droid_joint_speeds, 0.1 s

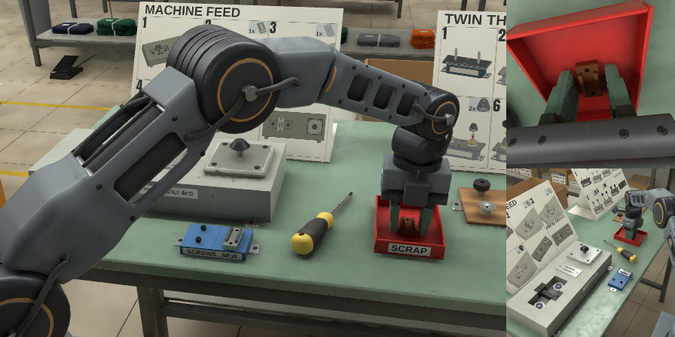R joints 49 50 66 0 65 -46, 438 -441 20, -1 0 -100, -5 -100 0, 34. Torso joints 458. Base. Camera -324 -314 516, 87 13 -48, 15 -99 -1

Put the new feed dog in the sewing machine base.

[0.00, -0.14, -0.09, 0.00, 0.23, 0.00, 0.64, 0.000, 0.000, 0.000, 0.00]
